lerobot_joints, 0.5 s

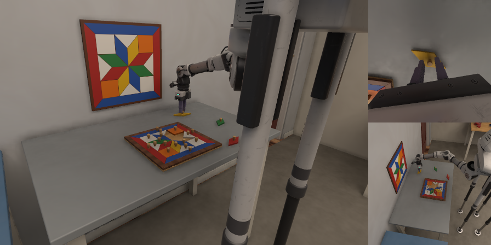R joints 50 91 -112 54 -75 72 -22, 845 -275 32, 0 1 -100, 40 -92 0, 26. Torso joints 646. Base. Camera -80 493 449, 70 -60 -38, -64 -77 3
{"j1.pos": 49.7, "j2.pos": 90.5, "j3.pos": -112.5, "j4.pos": 53.9, "j5.pos": -75.4, "j6.pos": 72.1, "j7.pos": -22.0, "grip.pos": 24, "t1.pos": 646.5, "forward.pos": 0.0, "left.pos": 0.0, "turn_left.pos": 0.0}

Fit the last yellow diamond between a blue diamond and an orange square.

{"j1.pos": 49.5, "j2.pos": 90.0, "j3.pos": -112.6, "j4.pos": 53.5, "j5.pos": -75.6, "j6.pos": 71.7, "j7.pos": -22.1, "grip.pos": 0, "t1.pos": 646.5, "forward.pos": 0.0, "left.pos": 0.0, "turn_left.pos": 0.0}
